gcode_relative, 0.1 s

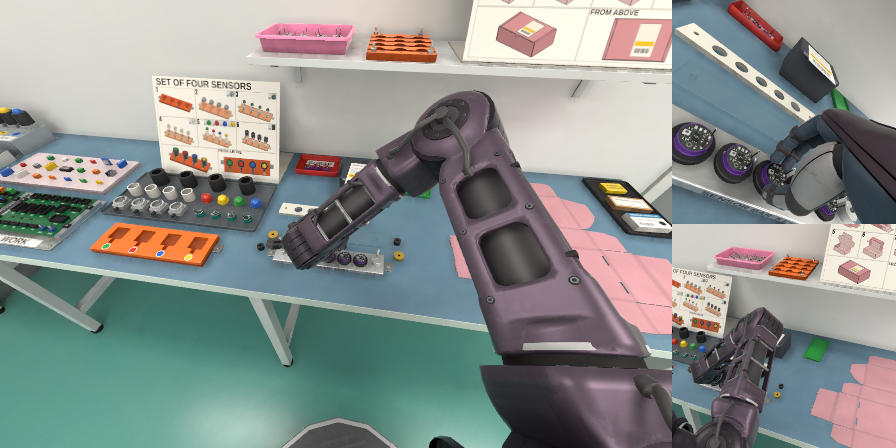R 503 -78 31, 10 -5 -99, 82 -57 11, 19, tips 12 22 104, 20 53 105, 5 54 106, -8 36 47, -18 35 43. Base. Head -12 46. Camera 130 -18 522, 68 -14 -72, -21 -98 0

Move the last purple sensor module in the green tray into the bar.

G91 G1 X0.5 Y0.1 Z-0.3 A0.0 B0.0 C0.0 S4.3
M100 (thumb) 0.1 -4.5 1.0
M100 (index) 0.5 2.1 0.8
M100 (middle) 0.1 2.3 1.0
